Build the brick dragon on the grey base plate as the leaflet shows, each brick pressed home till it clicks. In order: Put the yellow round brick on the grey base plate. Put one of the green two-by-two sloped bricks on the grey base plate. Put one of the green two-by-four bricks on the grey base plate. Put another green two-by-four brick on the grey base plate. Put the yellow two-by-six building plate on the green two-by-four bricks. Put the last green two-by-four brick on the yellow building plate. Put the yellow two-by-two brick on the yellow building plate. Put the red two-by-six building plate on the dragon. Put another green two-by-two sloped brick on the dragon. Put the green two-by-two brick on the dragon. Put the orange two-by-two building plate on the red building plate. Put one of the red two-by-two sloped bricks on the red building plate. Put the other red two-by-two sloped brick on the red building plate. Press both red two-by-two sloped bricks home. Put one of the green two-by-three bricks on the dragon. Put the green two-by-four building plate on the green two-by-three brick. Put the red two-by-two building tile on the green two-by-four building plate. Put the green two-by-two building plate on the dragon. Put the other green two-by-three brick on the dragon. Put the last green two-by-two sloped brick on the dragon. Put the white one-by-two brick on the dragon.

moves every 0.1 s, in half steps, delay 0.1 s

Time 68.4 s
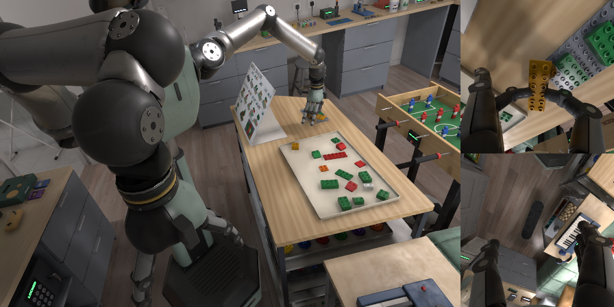C537 R472587308500600500573500569126t500425645i523574647m500574647r477574647e416521359 L578693566496600496568506573017t500519629i523415642m500485631r477417644e523568561

L508498566499558498500
L509496568501558497500
L508498566502558499500
L507504555500548500500
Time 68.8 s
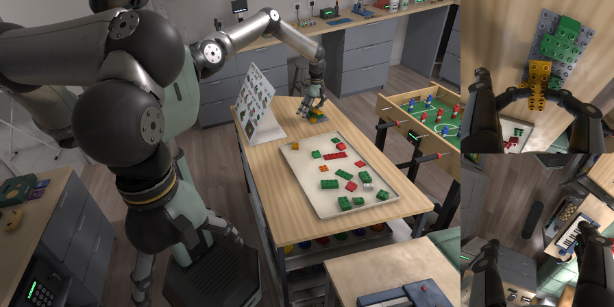C537 R472587308500600500573500569126t500425645i523574647m500574647r477574647e416521359 L580693583494600498595506531017t500519629i523415642m500485631r477417644e527572558

L503518535500530500500
L500520518501516497500
L497510506
L496498502
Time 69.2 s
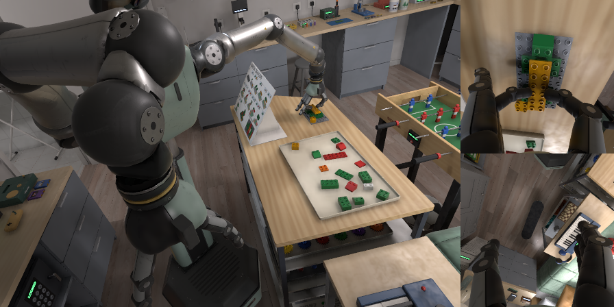C537 R472587308500600500573500569126t500425645i523574647m500574647r477574647e416521359 L581697588494600499598506517017t500519629i523415642m500485631r477417644e529577557

L497496499500500500500
hold
hold
L496504502502500499500
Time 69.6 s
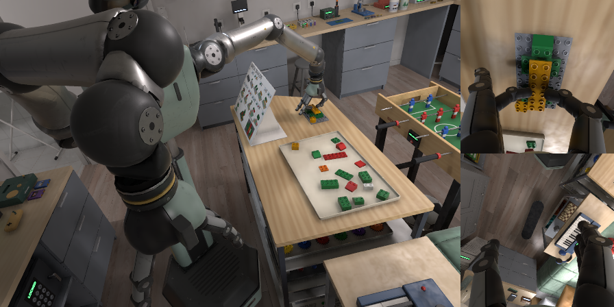C537 R472587308500600500573500569126t500425645i523574647m500574647r477574647e416521359 L581696588494600499598506517017t500519629i523415642m500485631r477417644e529577556

L496510502504502498500
L497510499
L497506499
hold
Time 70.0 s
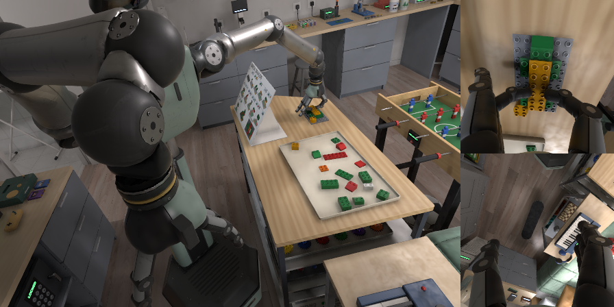C537 R472587308500600500573500569126t500425645i523574647m500574647r477574647e416521359 L581698588495600501599505516017t500519629i523415642m500484631r477417644e529578556

hold
hold
L497510499
L497516499
L497520499t500495499i500496498m500510495
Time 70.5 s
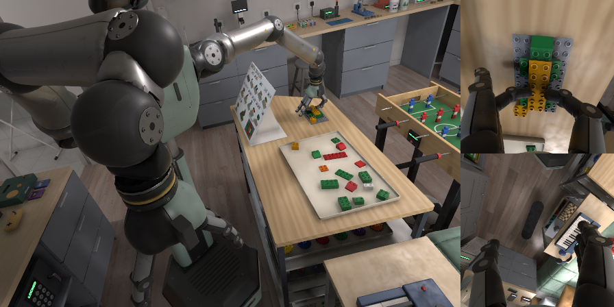C537 R472587308500600500573500569126t500425645i523574647m500574647r477574647e416521359 L581699588495600501599505516017t500519629i523415642m500484631r477417644e529579556

L496524500
L496524500
L496520500
L495508498
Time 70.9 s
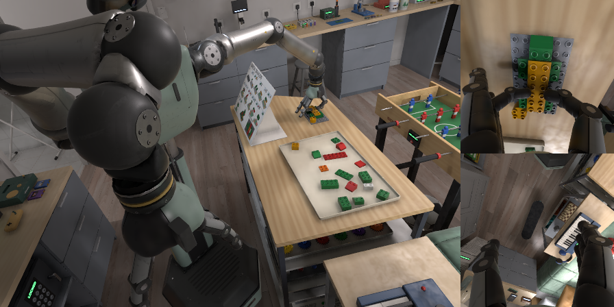C537 R472587307500600500573500569126t500425645i523574647m500574647r477574647e416521359 L581700588495600501599504516018t500519628i523412641m500483629r477417644e530581555

L495500498
L495498498
Lt500495498i500501500m500510496
hold
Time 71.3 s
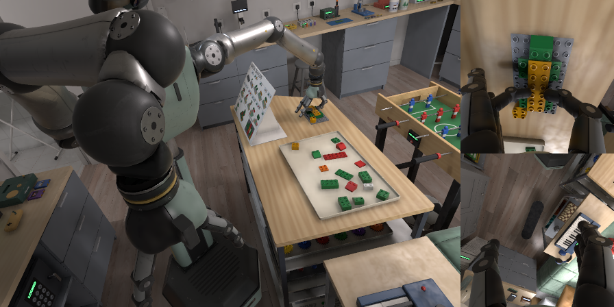C537 R472587308500600500573500569126t500425645i523574647m500574647r477574647e416521359 L581700588495600501599505516017t500519629i523411640m500484631r477417644e529579556

L496500500i500502501
Li500505502
hold
L496506500500500496500i500505503
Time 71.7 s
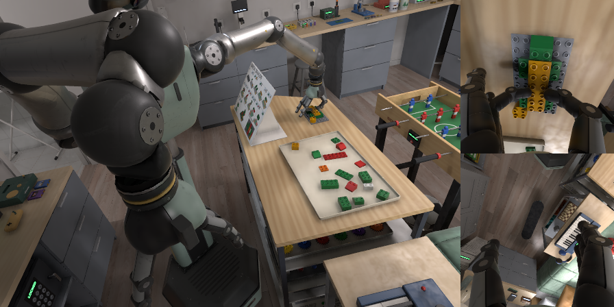C537 R472587308500600500573500569126t500425645i523574647m500574647r477574647e416521359 L581700588495600501599505516017t500519629i523415642m500484631r477417644e529579556

L496512500501500493500i500506503
L496520500
L498526501i500503501
L497526499
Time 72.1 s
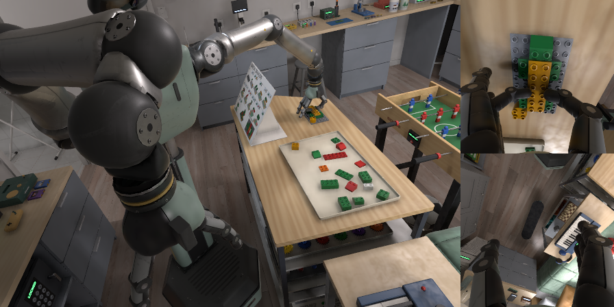C537 R471587307500600500573500569126t500425645i523574647m500574647r477574647e416521359 L581700588499600501599501516018t500519628i523421645m500484630r477417644e529578556

L497522499
L497510499
L496500500
L496500500500500500500
